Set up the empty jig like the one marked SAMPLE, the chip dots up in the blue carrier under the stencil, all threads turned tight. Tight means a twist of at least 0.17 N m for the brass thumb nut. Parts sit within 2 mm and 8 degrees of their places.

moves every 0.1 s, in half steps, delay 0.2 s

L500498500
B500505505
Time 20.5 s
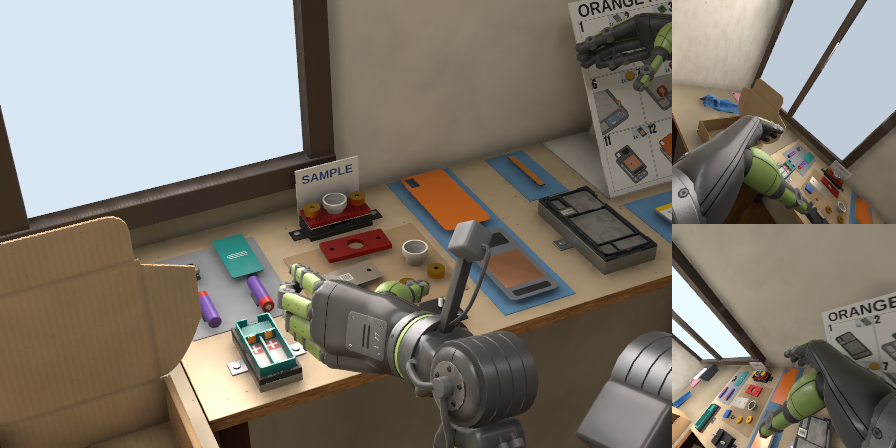C533 R589660589418539458453496588096t515488623i521606624m504606625r487607622l472604602e685696555 L497650456505539592599510490096t515512623i521394624m504394625r487393622l472396602e517705383

B500517517
R497498499 B499532533
L490504494 B498544544
B498548547
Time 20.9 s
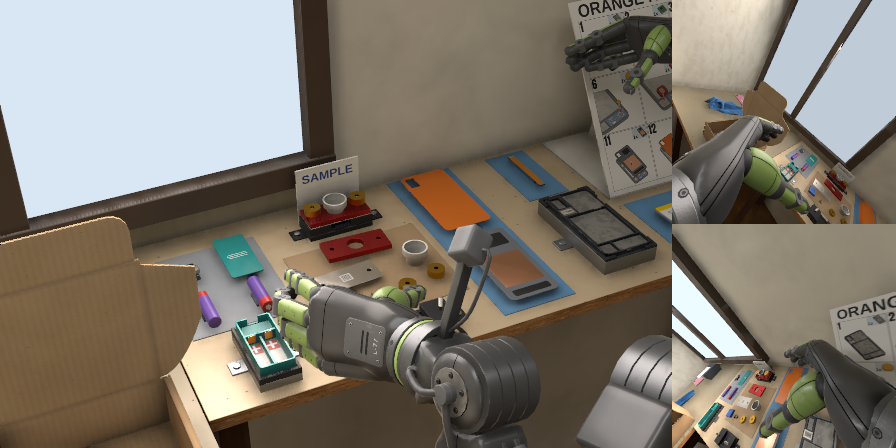C533 R582661587419539455450496586096t515488623i521606624m504606625r487607622l472604602e680696555 L495649451502539592599510493096t515512623i521394624m504394625r487393622l472396602e516705380

B499542542
B499530530
B499513514
hold
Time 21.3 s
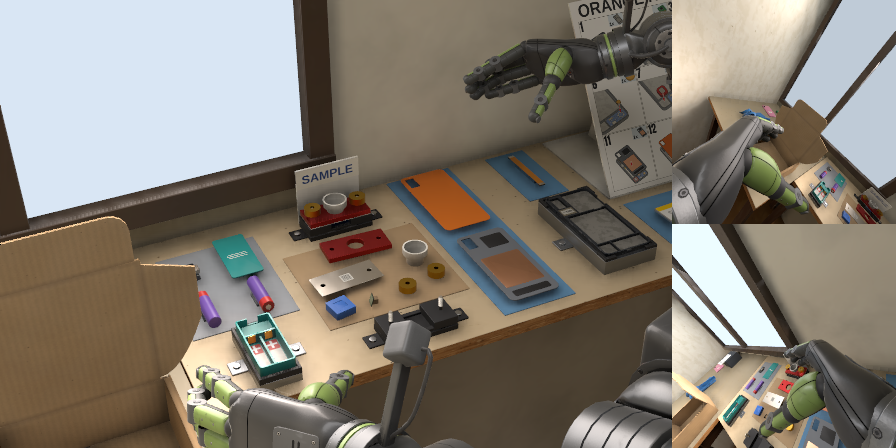C533 R546660567427540445439496579096t515488623i521606624m504606625r487607622l472604602e650696551 L477651422490538592599509507096t515512623i521394624m504394625r487393622l472396602e511705356

hold
hold
hold
hold
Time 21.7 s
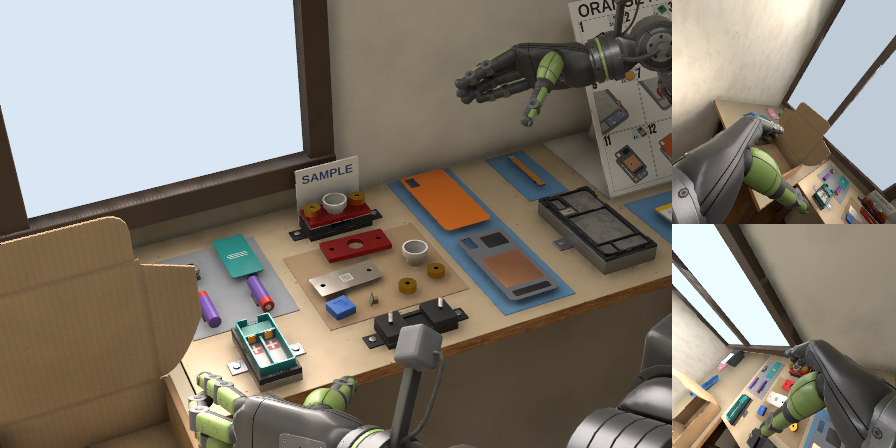C533 R546661568427539444438496578096t515488623i521606624m504606625r487607622l472604602e646696550 L479649421489539591599510508096t515512623i521394624m504394625r487393622l472396602e510705351

hold
hold
hold
hold
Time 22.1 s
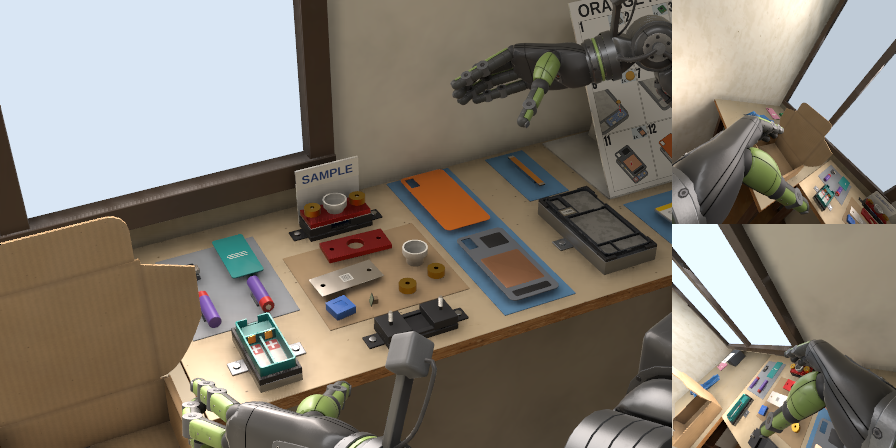C533 R545660566427539444438496578096t515488623i521606624m504606625r487607622l472604602e645696550 L478650420489539592599510508096t515512623i521394624m504394625r487393622l472396602e511705351

R497496497496500501500
R493494492492498503500
R487490487485496505500e494498502
R483484482477496508500e494496502
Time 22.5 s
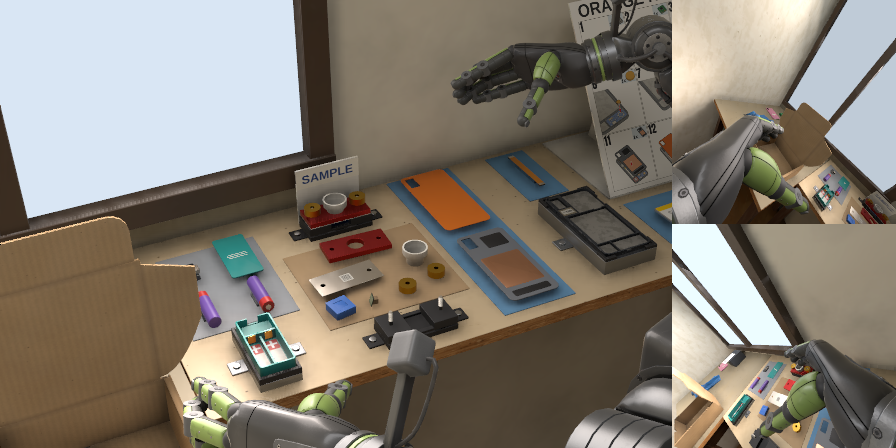C533 R544660566427537443438497578096t515488623i521606624m504606625r487607622l472604602e645696550 L478650420489539592599510508096t515512623i521394624m504394625r487393622l472396602e511705351

R480478477472496510500e492496503
R473474471466494512500e489496504
R470472468460492512500e484496503
R468466462451490511500e480494505
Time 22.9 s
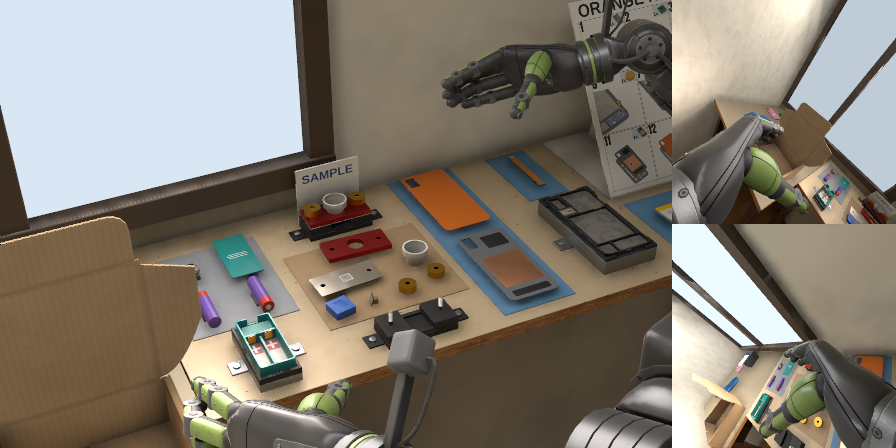C533 R540656561427523436435507576096t515488623i521606624m504606625r487607622l472604602e644696550 L478650420489539592599510508096t515512623i521394624m504394625r487393622l472396602e511705351

R465462461444488511500e480494505
R466460463438488511500e480494505
R464458464430486507500e476494504
R462458464424484505500e474492505
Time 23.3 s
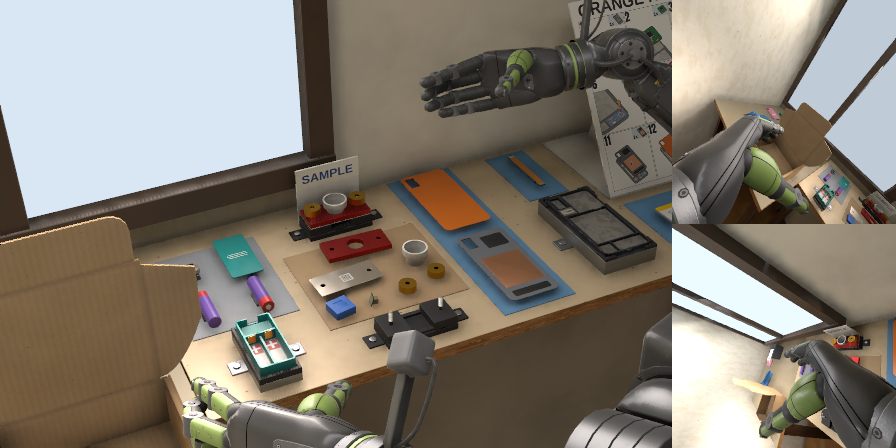C533 R532646552433486427427531561096t515488623i521606624m504606625r487607622l472604602e639694552 L478650420489539592599510508096t515512623i521394624m504394625r487393622l472396602e511705351

R462460469418482503500e474490505
R461462473413480498500e472490503
R460464476407478494500e470488504
R457472479403476489500e470486504
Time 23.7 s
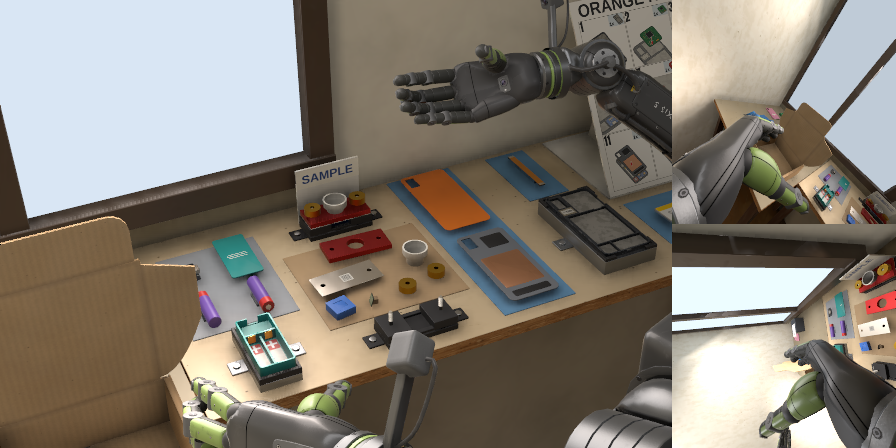C533 R524636545443444440421557523096t515488623i521606624m504606625r487607622l472604602e633692553 L478650420489539592599510508096t515512623i521394624m504394625r487393622l472396602e511705351

R452480485400474486500e465484504
R448490490397474483500e467482503
R444500492393472478500e467480503
R444508492392474474500
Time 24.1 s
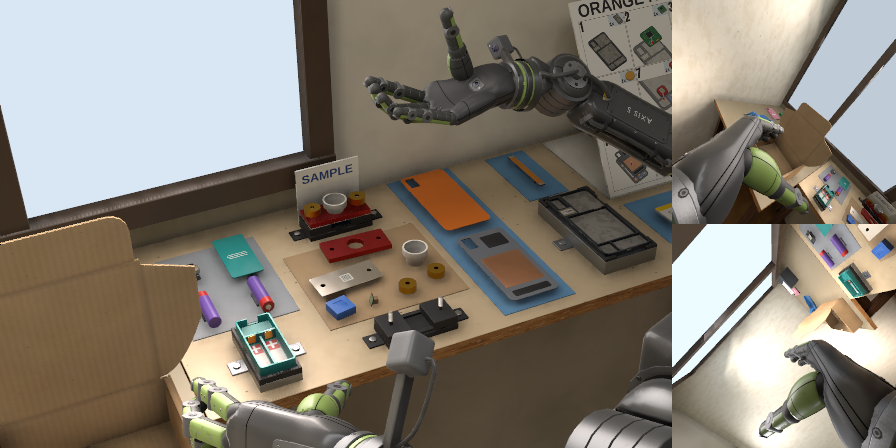C533 R513630543443420482429559463096t515488623i521606624m504606625r487607622l472604602e626689553 L478650420489539592599510508096t515512623i521394624m504394625r487393622l472396602e511705351

R445514494392476474500
R445514494390480476500
R446518495388484477500
R451526494390488476500
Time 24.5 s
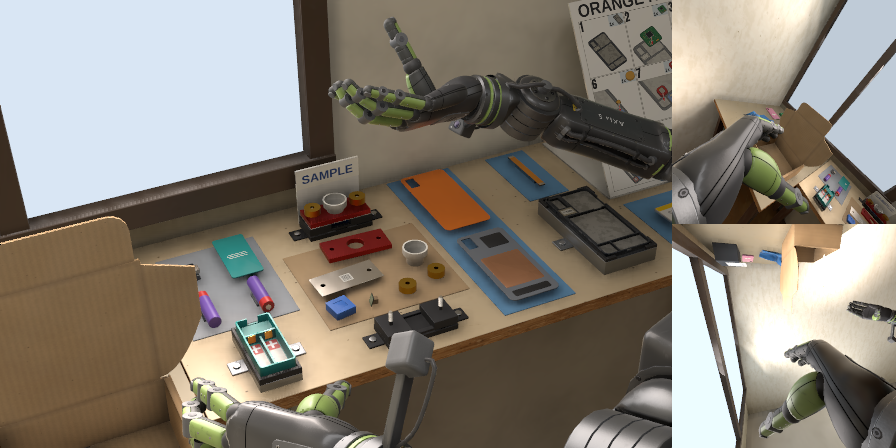C533 R502633543429434525447527420096t515488623i521606624m504606625r487607622l472604602e620685554 L478650420489539592599510508096t515512623i521394624m504394625r487393622l472396602e511705351

R454536490393490478500e468470498
R459546486395494479500e470468498
R463554485395500479500e472466497
R471560483399504478500e471468495
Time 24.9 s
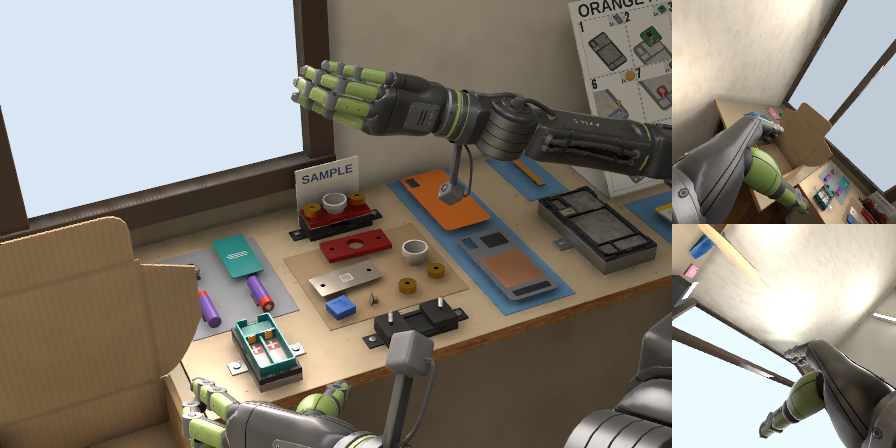C533 R490641542418482554454466418096t515488623i521606624m504606625r487607622l472604602e613680553 L478650420489539592599510508096t515512623i521394624m504394625r487393622l472396602e511705351

R477564483404508480500e470468493
R486566484411514480500e472468493
R493568486416520483500e472462493
R501570485422526482500e474466492
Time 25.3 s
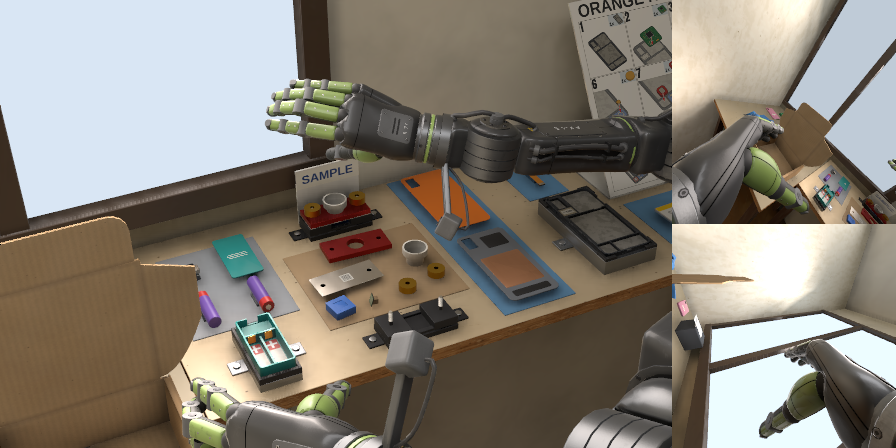C533 R483657538421535550443428461096t515488623i521606624m504606625r487607622l472604602e606673552 L478650420489539592599510508096t515512623i521394624m504394625r487393622l472396602e511705351

R507566489429530484500e476468491
R514558491439532487500e478470491
R520558497445536489500e480472490 Le506502500
R523552499452536491500e479470488
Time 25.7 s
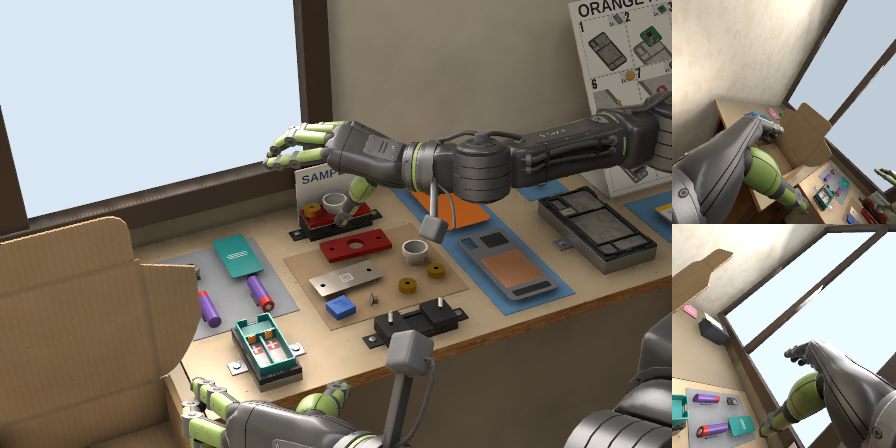C533 R484675534438572532431431520096t515488623i521606624m504606625r487607622l472604602e600665550 L478650420489539592599510508096t515512623i521394624m504394625r487393622l472396602e511705351

R523546500459536493500e482474489 Le496502501
R527540504466534493500e484478491
R527530505473532495500e489476493
R528534507477532495500e486480490
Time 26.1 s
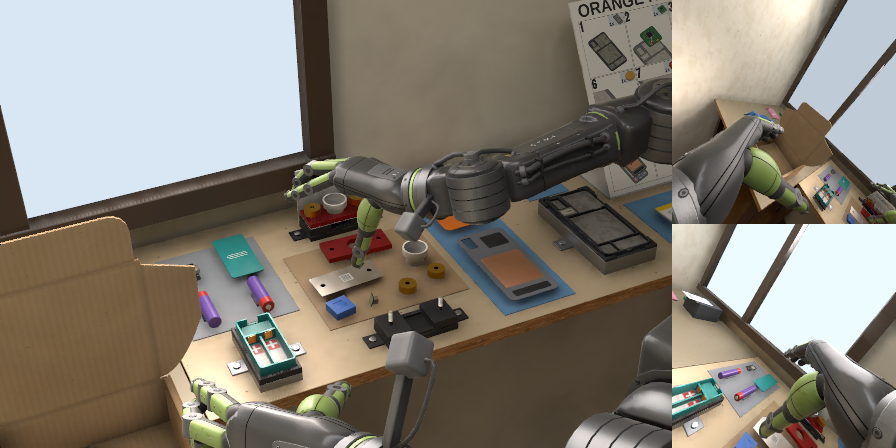C533 R489685534449583523436445554096t515488623i521606624m504606625r487607622l472604602e597661549 L478650420489539592599510508096t515512623i521394624m504394625r487393622l472396602e510705351

R525522506484528497500e486482490
R523518505488522496500e492488494
R518512504490518497500e492490494
R515510506493514498500e494492496
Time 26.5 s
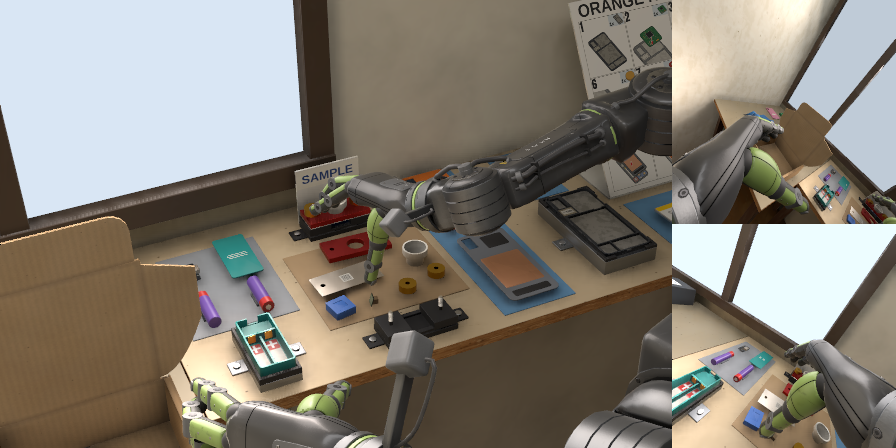C533 R494692535456588520449457574096t515488623i521606624m504606625r487607622l472604602e595657547 L478650420489539592599510508096t515512623i521394624m504394625r487393622l472396602e510705351

R510506505496510499500e494494496
hold
hold
R503498501500500500500
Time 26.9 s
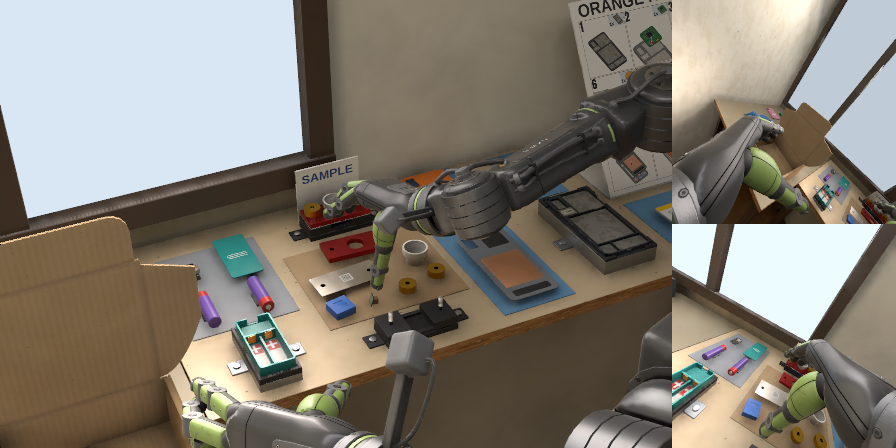C533 R497694535459589520455462581096t515488623i521606624m504606625r487607622l472604602e594655546 L478650420489539592599510508096t515512623i521394624m504394625r487393622l472396602e510705351

hold
R504498501
R504498501
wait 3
Ri499500500m500495500r500499500
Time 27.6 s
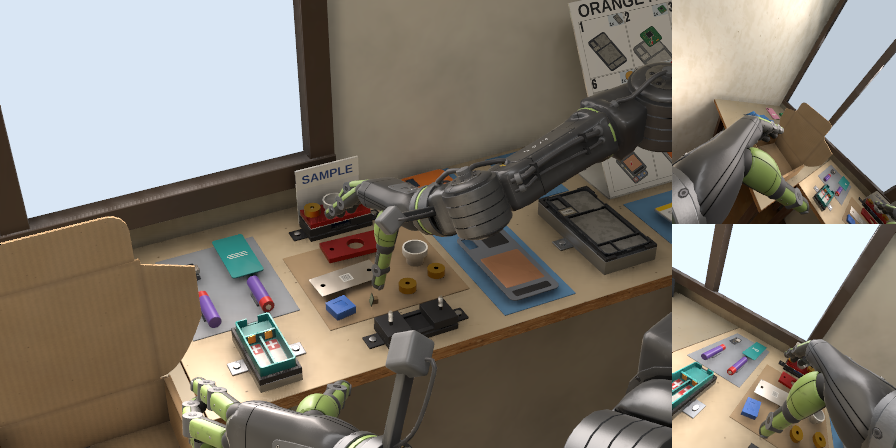C533 R497694535459589520455462581096t515488623i521606624m504606625r487607622l472604602e594655547 L478650420489539592599510508096t515512623i521394624m504394625r487393622l472396602e510705352

Ri497500500m500471496r500482501l500495503
Ri496500500m501447477r501452490l503467506
Ri495500500m502449460r502438461l507440489
Rm502471456r502458450l507444459
Rm501490473r501485463l502473455
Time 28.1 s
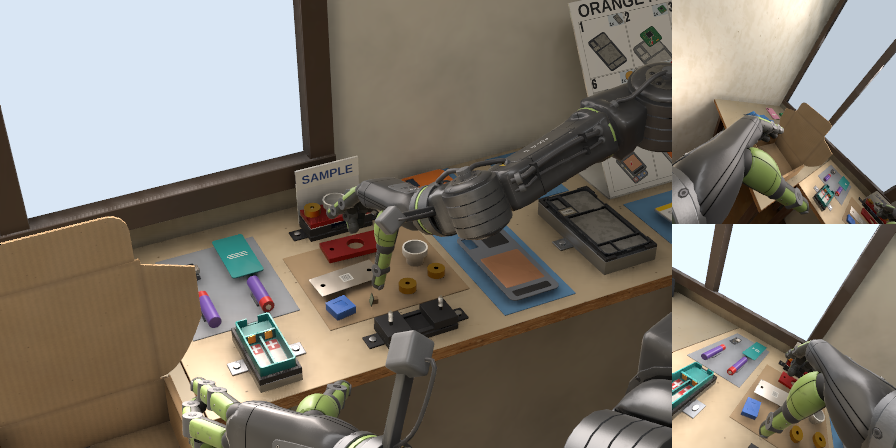C533 R497694536459589520455462581076t515488623i517605624m505553602r488555608l476567607e594655547 L478650420489539592599510508096t515512623i521394624m504394625r487393622l472396602e510705352

Rr501499482l501495474
Rm500499497l500501493
Rr500500495l501500498
Rr500500498l501500498
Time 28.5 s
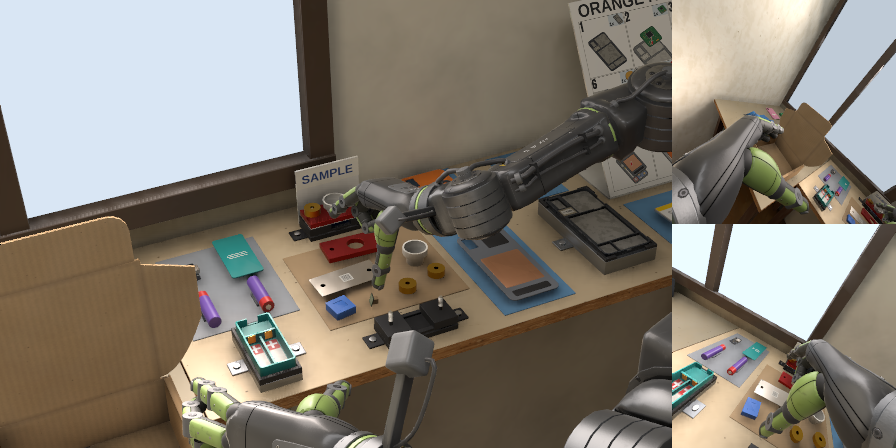C533 R497694536459589520455462581072t515488623i515605624m506543575r490540569l478538564e594655547 L478650420489539592599510508096t515512623i521394624m504394625r487393622l472396602e510705352

Rl501500498
R501498502499500496500t500510502i500484502l500501497
R496498501495500491500t500512502i500483502l500501498
R490496501492500484500t500513501i500486501
R485496499490500476500t500510500i500489500
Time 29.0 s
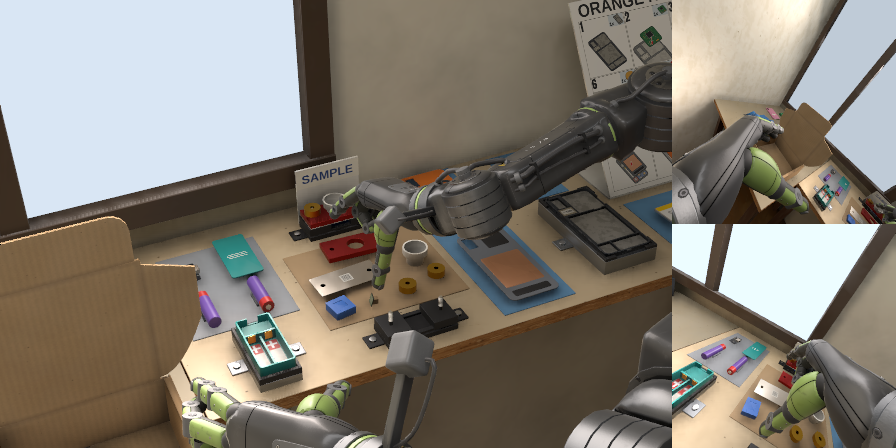C533 R497694536461590519455463581061t515493624i515596626m506543574r490540567l479539560e593654546 L478650420489539592599510508096t515512623i521394624m504394625r487393622l472396602e510705352

R485498499486502473500t500509500i500490500
R487500498487502475500t500509500i500490500
R490508501491500480500t500509500i500490500
R492518501493500486500t500508500i500495500
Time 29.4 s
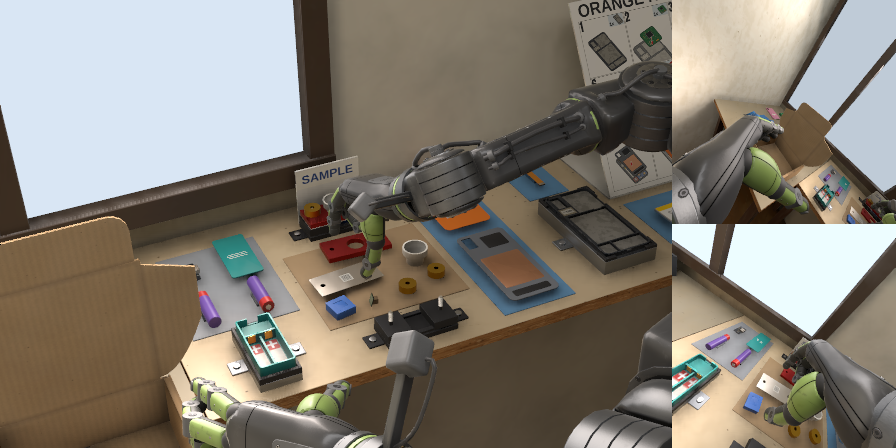C533 R494694535478597511450479584040t515507625i515580626m506543574r490540567l479539560e587652542 L478650420489539592599510508096t515512623i521394624m504394625r487393622l472396602e510705352

R494526502495500491500t500509499i500496499
R496530499496500493500t500500499i500495499
R498532501496500493500t501512498i502483497m500500498r500500498l500500498e487510492
R498532501497500492500t500502500i500499500m500501500r500500499l500499500e486508490
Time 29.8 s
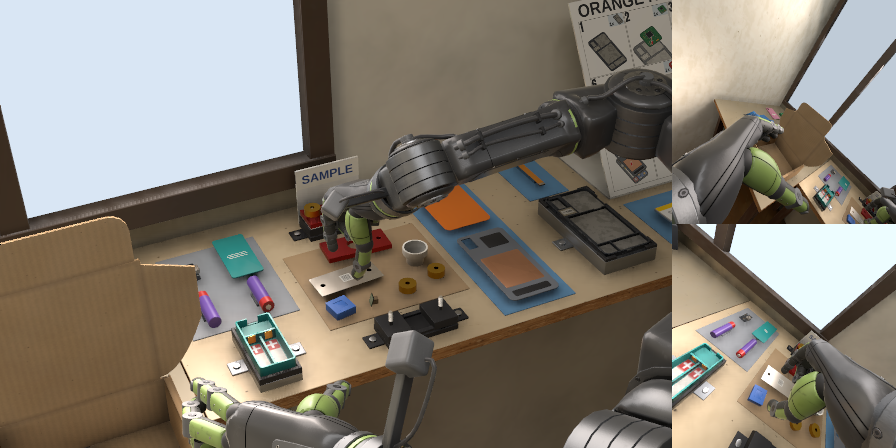C533 R493699535487599506448488585025t515518624i515573625m506543574r490540567l479539560e584654539 L478650420489539592599510508096t515512623i521394624m504394625r487393622l472396602e510705351

R496532501497500492500t501515498i501490498m500500498r500500498l500500499
R496534499497500492500t499499501i499509502m500500501r500500501l500500501
R497530499496500493500i499507501
R497526499496500493500t499494501
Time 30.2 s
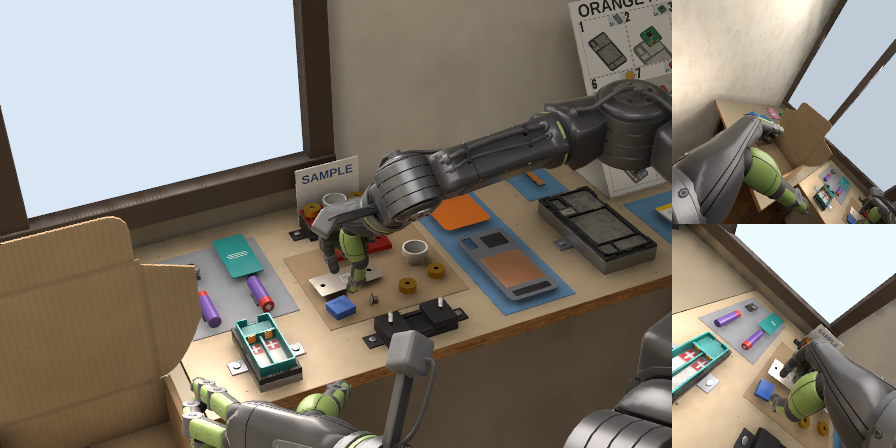C533 R492705535493600504448493585015t516524624i516565624m506544573r490540565l479539559e582656538 L478650420489539592599510508096t515512623i521394624m504394625r487393622l472396602e510705352

R498518501
hold
R503500501500500500500i500501500
hold
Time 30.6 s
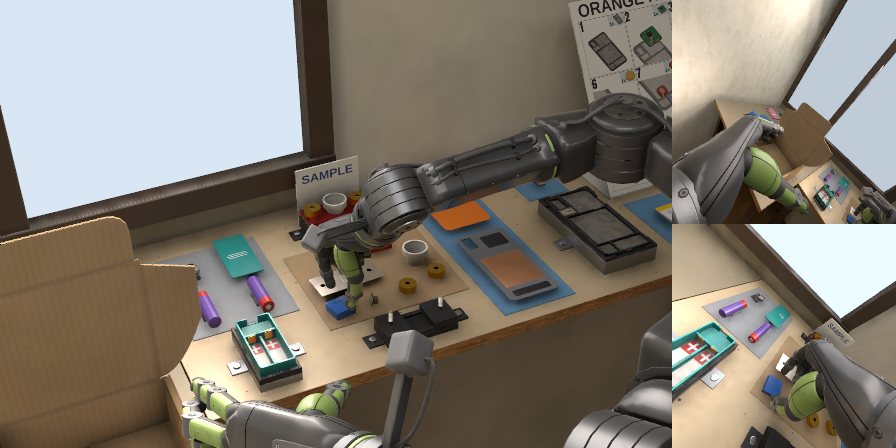C533 R491712534497600502448497585021t515522624i515572625m506543574r490540566l478539560e580660536 L478650420489539592599510508096t515512623i521394624m504394625r487393622l472396602e510705351

R503498501
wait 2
R501510502
R501520502
R500522500501498502500
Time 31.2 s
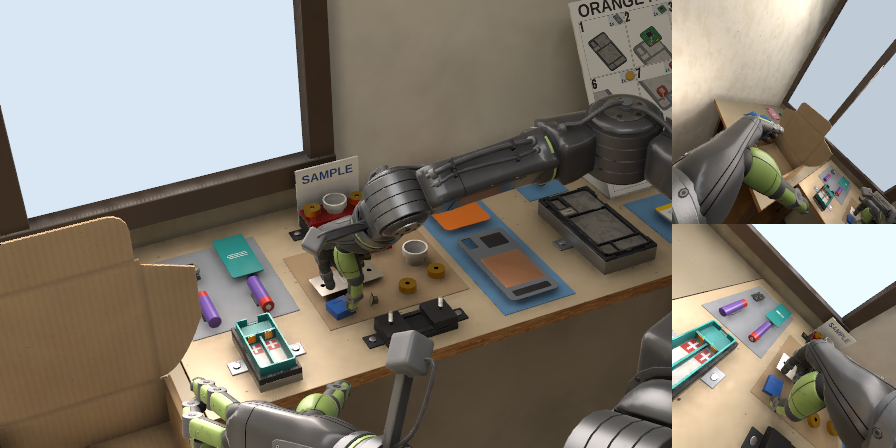C533 R491712534497600502447497585021t515521624i515572625m506543574r490540566l478539560e580660537 L478650420489539592599510508096t515512623i521394624m504394625r487393622l472396602e510705351

R500516500
R503508501500500500500
hold
hold
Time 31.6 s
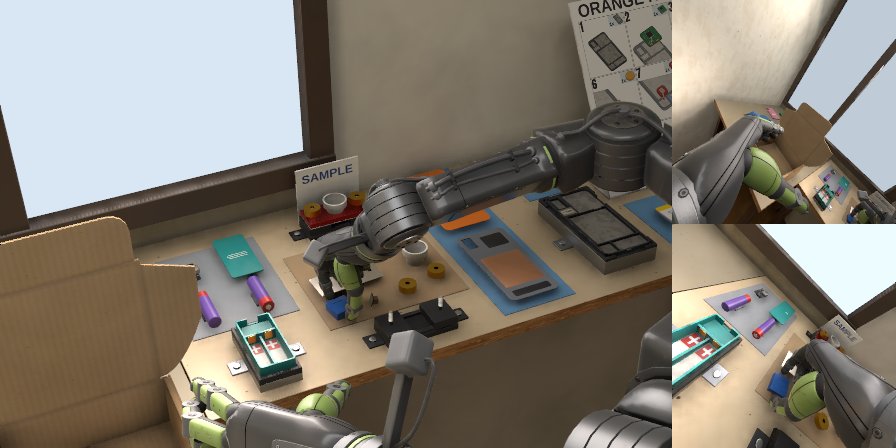C533 R491716535497600502447497585021t515521624i515572625m506543574r490540566l478539560e580662537 L478650420489539592599510508096t515512623i521394624m504394625r487393622l472396602e510705351

Rt500505500i500495500
hold
Rt500505500i500495500
Rt500504500i500495500
Rt500502499i500497499
